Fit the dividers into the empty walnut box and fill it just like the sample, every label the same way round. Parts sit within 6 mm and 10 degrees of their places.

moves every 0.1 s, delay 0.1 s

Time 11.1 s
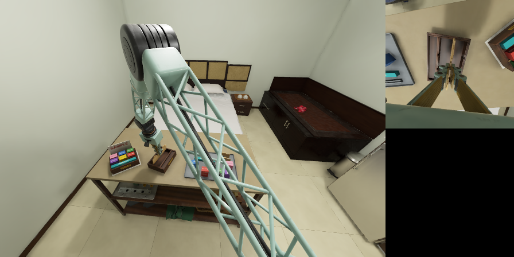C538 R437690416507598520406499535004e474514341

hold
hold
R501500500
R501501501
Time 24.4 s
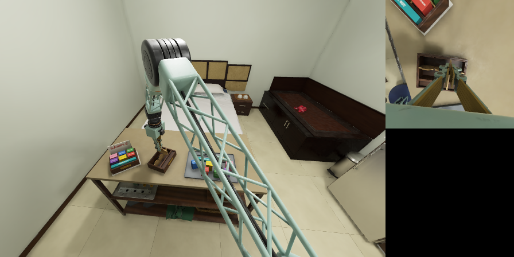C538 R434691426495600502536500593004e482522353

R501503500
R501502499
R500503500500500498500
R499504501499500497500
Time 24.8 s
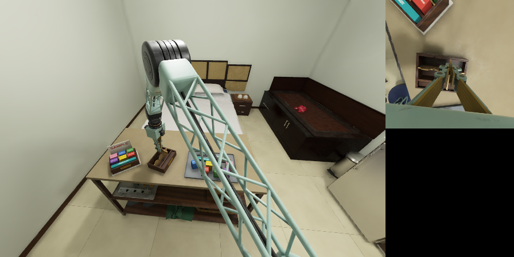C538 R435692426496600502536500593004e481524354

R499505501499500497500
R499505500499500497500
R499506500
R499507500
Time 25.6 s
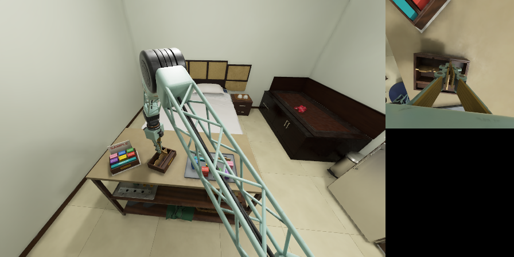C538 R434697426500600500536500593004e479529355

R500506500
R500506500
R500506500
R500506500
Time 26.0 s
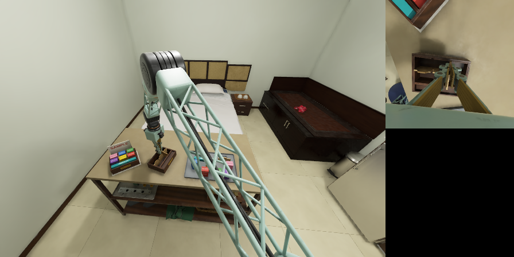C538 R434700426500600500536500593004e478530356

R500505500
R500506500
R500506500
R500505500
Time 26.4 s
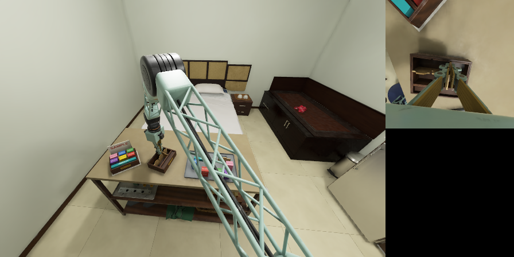C538 R434702426500600500536500593004e478532357

R500505500
hold
hold
R500501500500500500510
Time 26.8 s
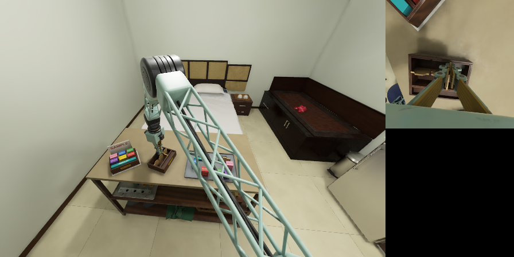C538 R434703426500600500536500593004e477533357

R500501500500500499508
hold
R500500500500500500500
hold
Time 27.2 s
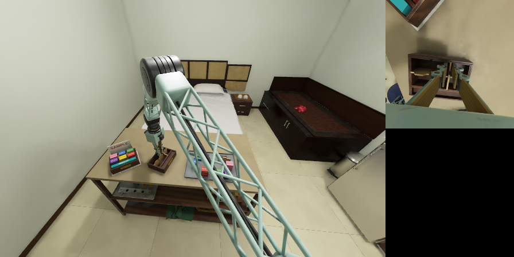C538 R434704426501600500536500593014e477533357

hold
hold
hold
R500489500
R500477500
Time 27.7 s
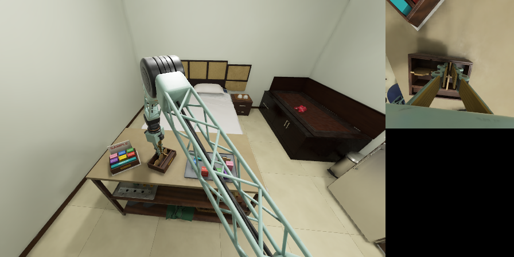C538 R434703426501600500536500593014e478532357

R501466500
R505465500500500500503
R519470498499499500500
R536477496499498500500
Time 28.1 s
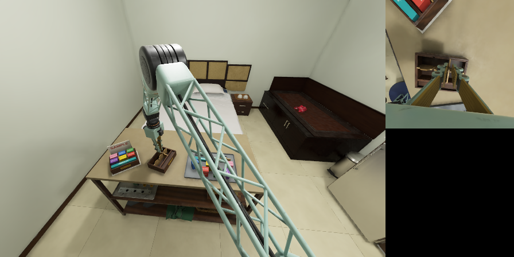C538 R436689426500600501536499593016e482521353

R550485496499497500500
R558492493499496499500
R561497493499496499500
R562499494499497499500
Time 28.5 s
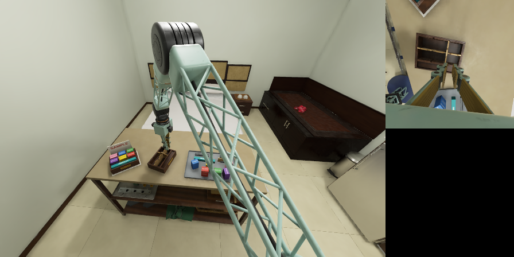C538 R458684423500600501531499595017e497510352

R563500494499497499500
R563501493498496498500
R562500493499496498500
R562500494499497498500
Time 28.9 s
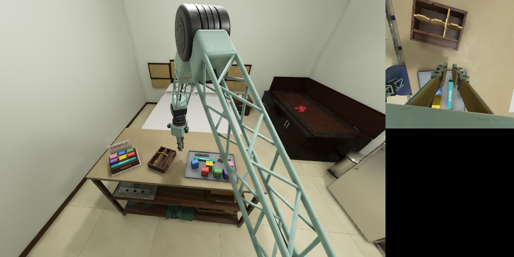C538 R486683421499600501525499597017e513503354

R562500493499497498500
R562501494499496498500
R562500493499496499500
R562500494499497499500
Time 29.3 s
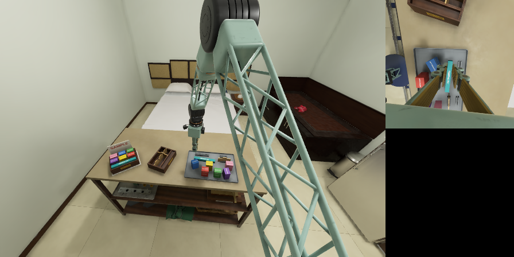C538 R513683418499600501520499598017e530499355

R562501494499497498500
R562501494500497498500
R560503494500496498500
R557507494499497498500
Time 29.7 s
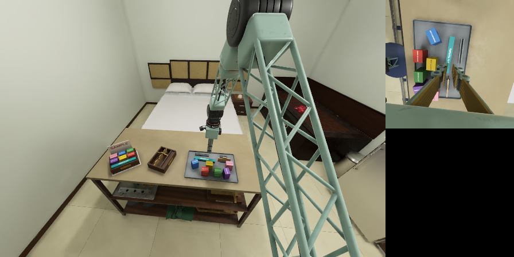C538 R540684415499600501515499599017e548497356

R546513496499498498500
R533518497499498498500
R517518498
R506515499
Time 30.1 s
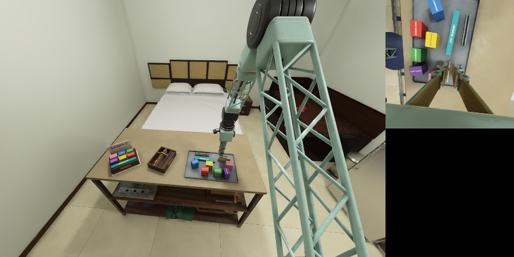C538 R558690413499600500511500599017e559501359

R500509500
hold
hold
R500508500501500499500
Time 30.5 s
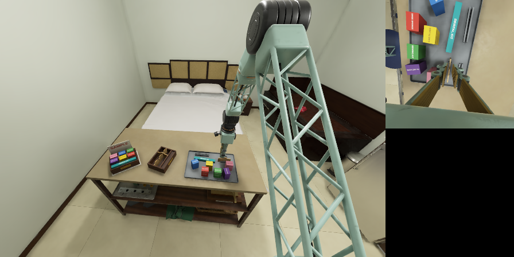C538 R559693413500600500511500599017e558503361

R500516500
R500522500
R500523500
R500518500
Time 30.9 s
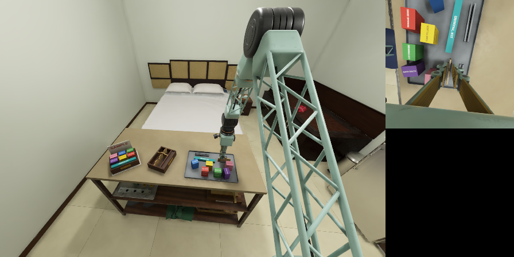C538 R559700413501600500511500599017e558509365

R500512500
R500505500
hold
hold
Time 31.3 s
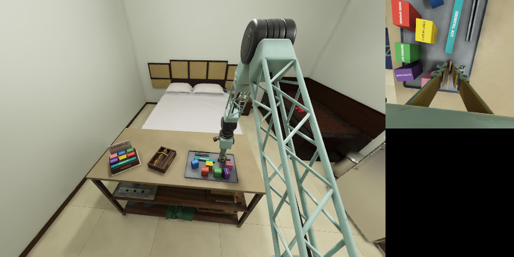C538 R559705413501600500511500599017e558511367

R500499500500500500483
R500500500
hold
hold
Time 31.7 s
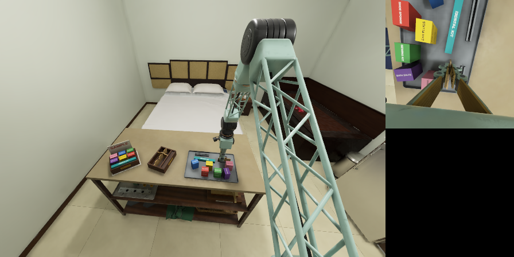C538 R559704413501600500511500599004e558511367

hold
hold
R500489500
R500476500
R500463499
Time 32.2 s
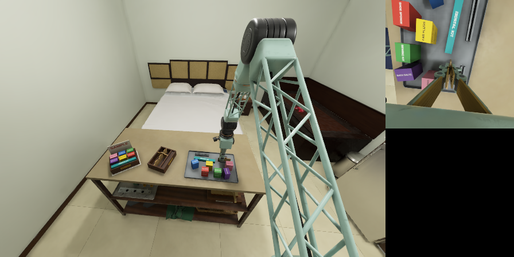C538 R559701413501600501511499599004e558507364

R499458500
R496461500
R489469500
R471479501499502500500
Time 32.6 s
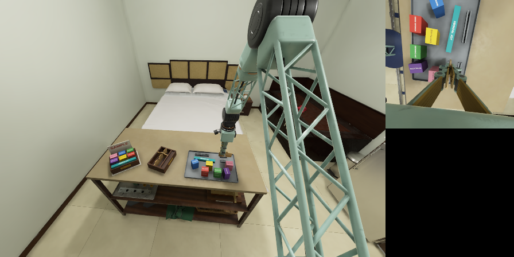C538 R558684413501600501511499599004e556495354

R454485500499503500500
R443492500500503500500
R439497500500503500500
R438500499500503501500
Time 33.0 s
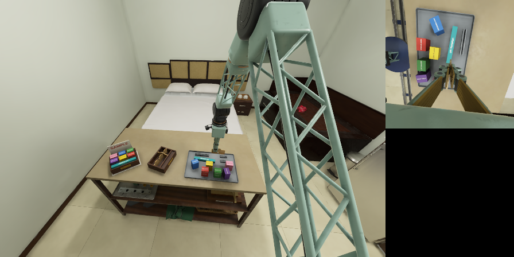C538 R537679413502600501516499599004e540493351

R438501499499503502500
R438500500500503502500
R438500500500503502500
R438500499500504502500
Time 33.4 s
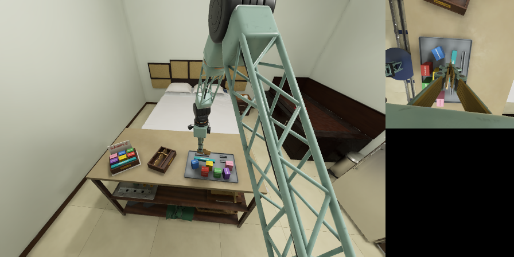C538 R510679413503600500520499598004e522495350

R439501499500504502500
R439501500500503502500
R439501500500503502500
R439500500501503503500
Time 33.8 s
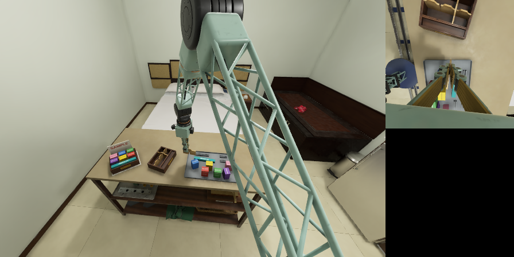C538 R483679412503600500526499597004e506500348

R438500499501503504500
R438501500501504504500
R438502500501504504500
R440503500501503504500
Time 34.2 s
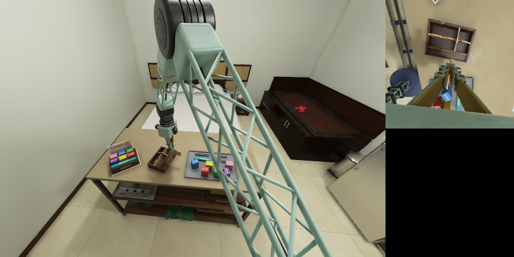C538 R456679412501600500532499595004e491505345

R444507500502503505500
R453513500
R465516500501502504500
R480516501
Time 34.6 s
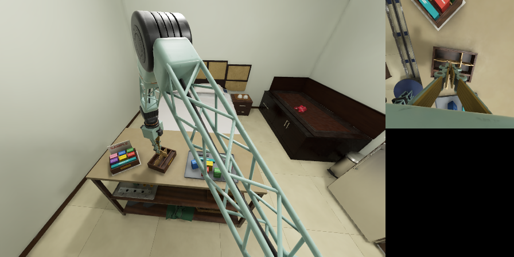C538 R433682412498600502535499594004e479512344

R493513500
R499508500
hold
hold
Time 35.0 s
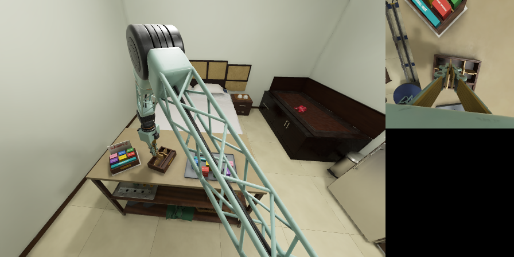C538 R429687411496600502536499593004e478515345

hold
hold
R500502501
R500505501
R500506500
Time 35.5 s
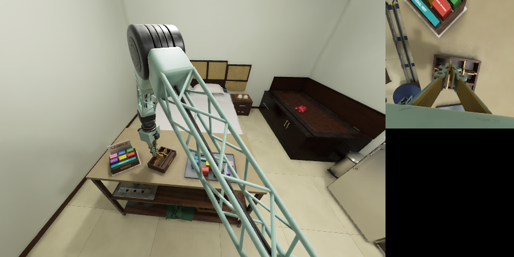C538 R429688412495600502536500593004e478515345

R500505500
R500504500
R500505500
R500505500
